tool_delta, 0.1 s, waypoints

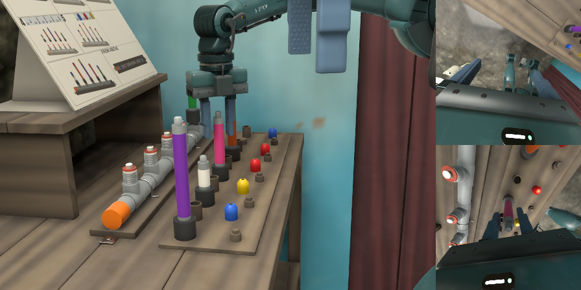R -8 254 925, 0 100 0, 94 0 35, 36. L 77 43 407, 0 100 0, -2 0 100, 110. Base. Camera 365, -1 29 96, 100 4 0

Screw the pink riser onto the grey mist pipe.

R500500499500500500464 L500501500 B500500500
